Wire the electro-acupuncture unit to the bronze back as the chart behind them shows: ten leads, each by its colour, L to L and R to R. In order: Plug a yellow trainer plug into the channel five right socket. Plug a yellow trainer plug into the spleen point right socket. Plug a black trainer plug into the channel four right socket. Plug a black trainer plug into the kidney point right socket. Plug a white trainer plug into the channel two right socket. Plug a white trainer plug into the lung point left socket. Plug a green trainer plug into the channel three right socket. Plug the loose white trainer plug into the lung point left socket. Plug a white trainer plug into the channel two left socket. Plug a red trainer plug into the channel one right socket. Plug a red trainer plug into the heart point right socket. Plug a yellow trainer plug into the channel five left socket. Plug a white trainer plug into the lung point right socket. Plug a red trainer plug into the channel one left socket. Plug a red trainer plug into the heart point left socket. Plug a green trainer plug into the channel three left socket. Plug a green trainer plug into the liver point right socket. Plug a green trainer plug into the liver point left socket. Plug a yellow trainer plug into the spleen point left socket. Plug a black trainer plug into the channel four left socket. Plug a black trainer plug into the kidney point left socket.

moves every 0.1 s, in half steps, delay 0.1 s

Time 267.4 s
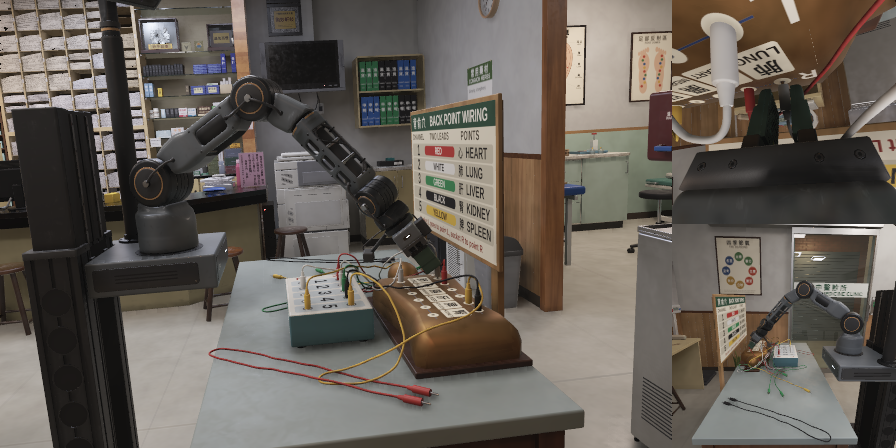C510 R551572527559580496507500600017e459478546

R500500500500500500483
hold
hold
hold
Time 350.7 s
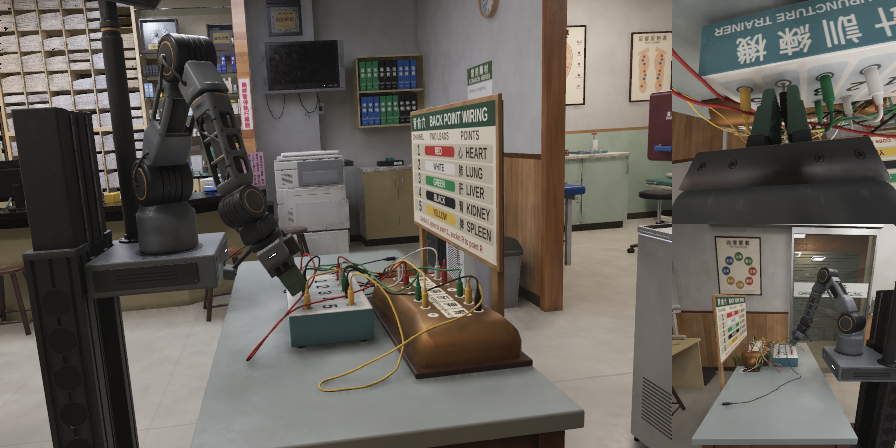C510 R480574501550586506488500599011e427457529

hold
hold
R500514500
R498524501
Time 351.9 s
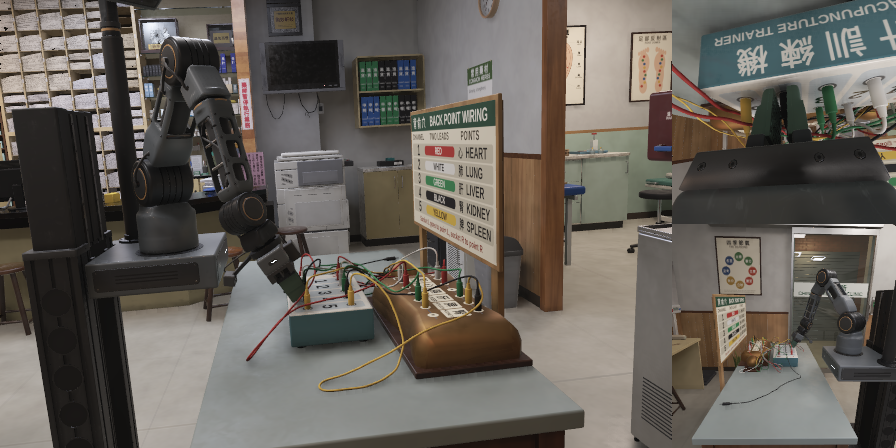C510 R480577501550586506488500599011e429459527

hold
R498498501
R500500500500500500511
hold
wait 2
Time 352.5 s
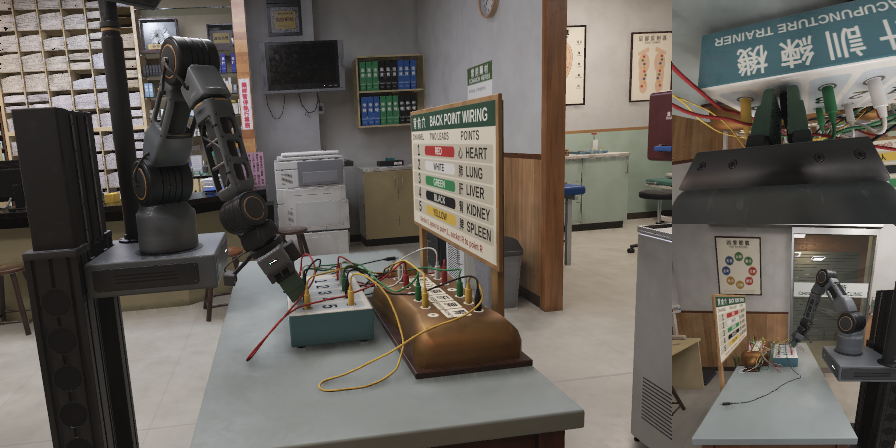C510 R480577501550587506488500599015e429459527

R497496500
R490482500
R482464499
R473446496
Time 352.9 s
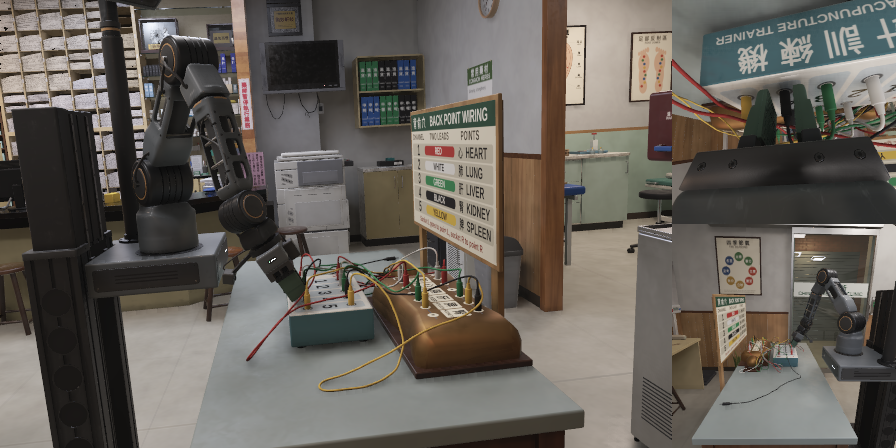C510 R479575501550587506488500599022e427458528

R469432496498498501514
R476428509492486503500
R490432523483470508500
R507444548479454512500
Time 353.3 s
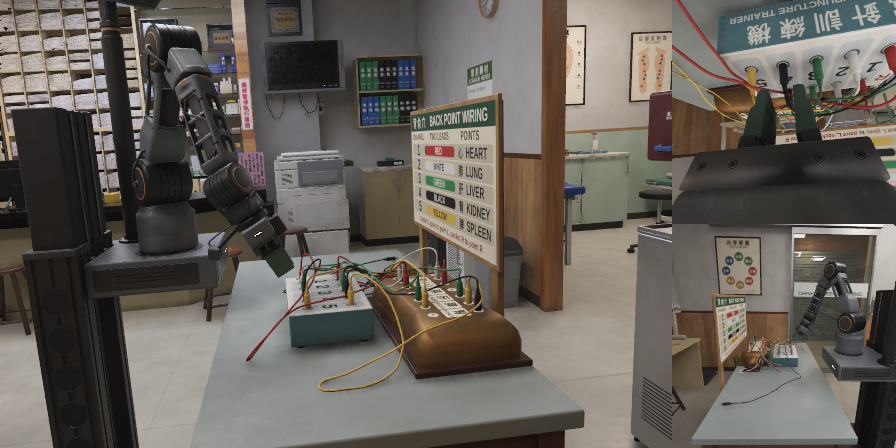C510 R473562502549587506484503599022e417450537

R521456568476442514500
R528470580474438516500
R531478585474438516500
R534484585473438514500
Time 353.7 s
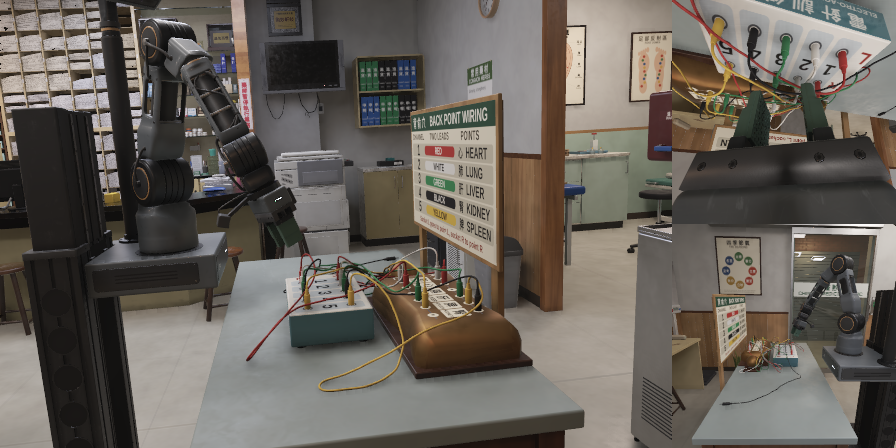C510 R477552515537593506446516583036e412445549

R536488587472438512500
R537490588470438511500
R540492589471438508500
R541496590469438506500
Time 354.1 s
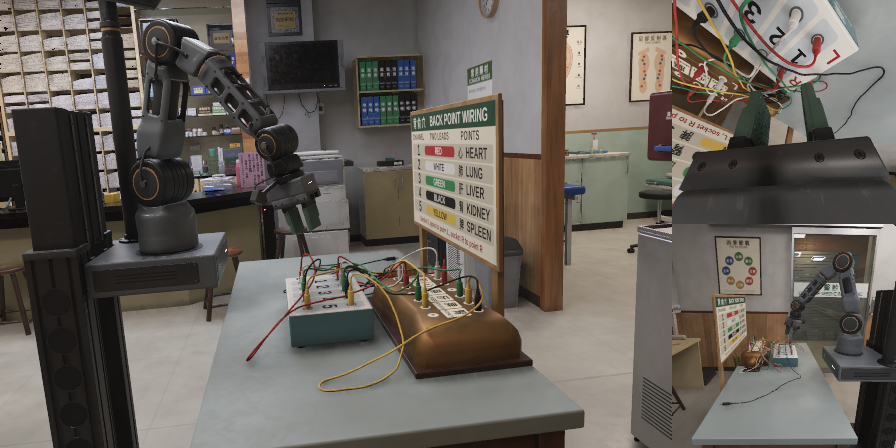C510 R484549534525597499414523545036e412444556

R542500592469438506500
R546502594468440502500
R549504597468440498500
R551506603468440495500
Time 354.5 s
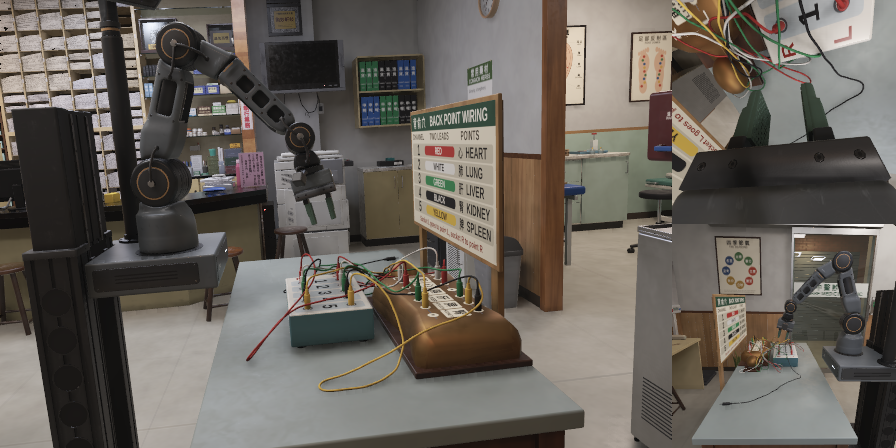C510 R494548554524596487403524496036e417445562

R552508607468440492500
R555510612467440488500
R558514615468440485500
R562518620471442482500
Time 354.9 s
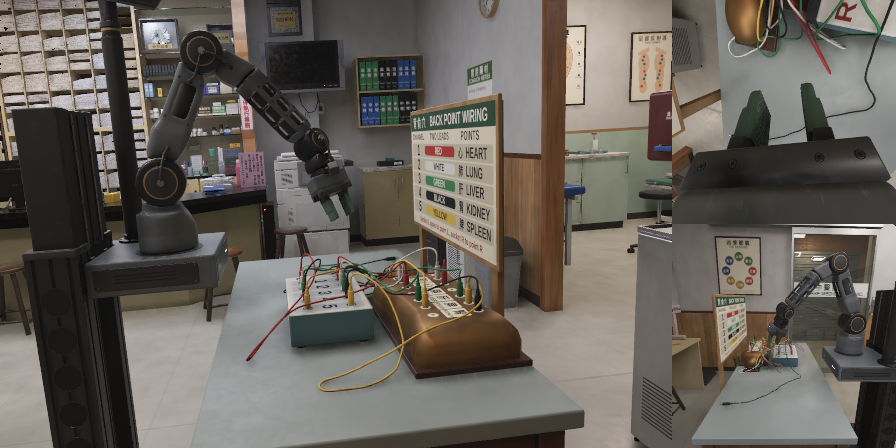C510 R505550578538589476417522448036e426449571

R563522621473444478500
R561528622474446477500
R561532622479448476500
R560538621482450474500
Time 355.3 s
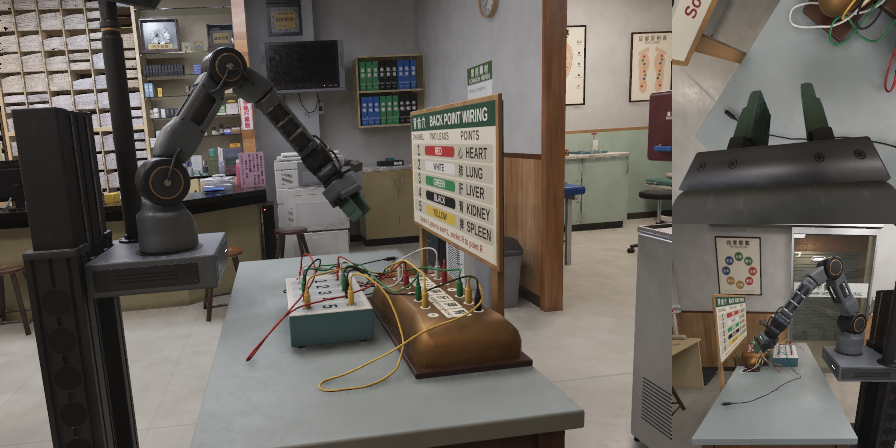C510 R519554605561577479449516415036e436457585

R559544619483450472500
R556554616484450474500
R554564610489452476500
R547578595491456479500
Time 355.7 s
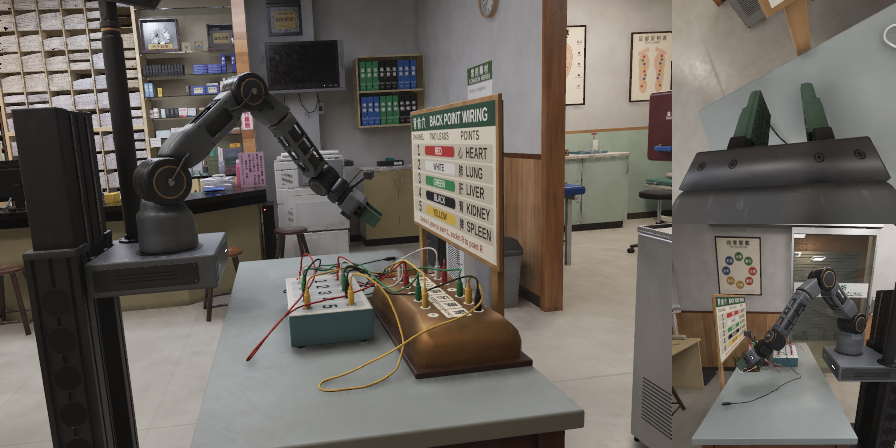C510 R531563631579561495487509401036e445471599

R537584575491460482500
R523576548493470488500
R513560523495480494500
R508542507496488498500
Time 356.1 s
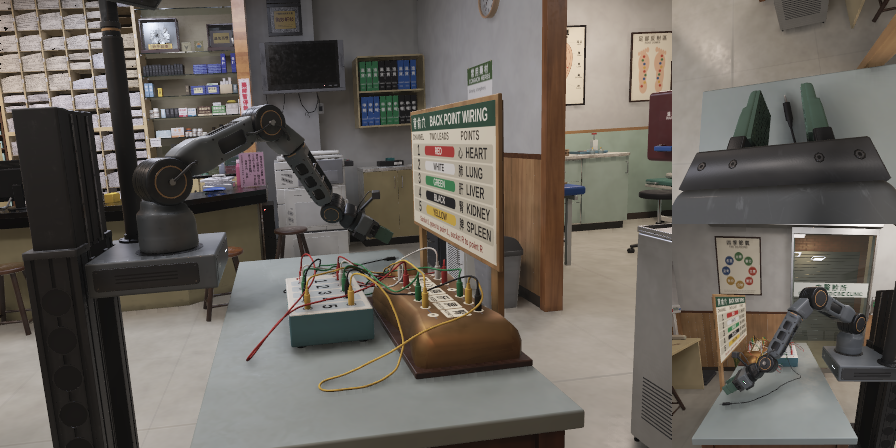C510 R539580649585551515516502401036e453490607

R504530499497494500500
R502516496
hold
hold
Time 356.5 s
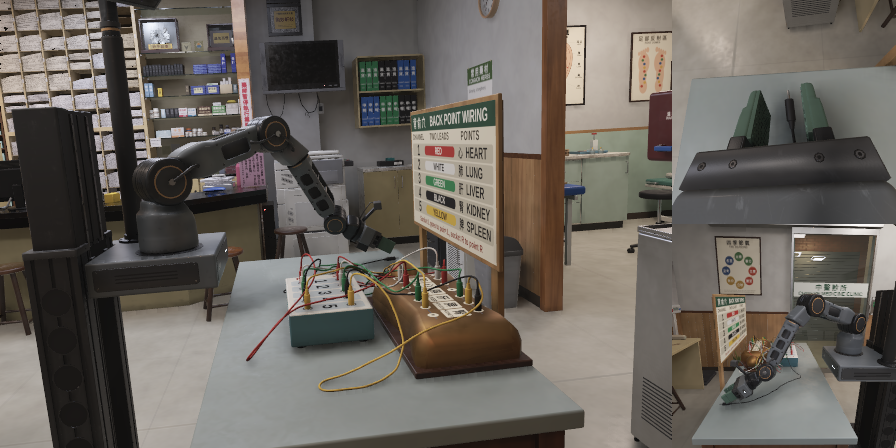C510 R540586650585550519522500402036e455496608

hold
R500510500500500500489
R502522499
R502526499
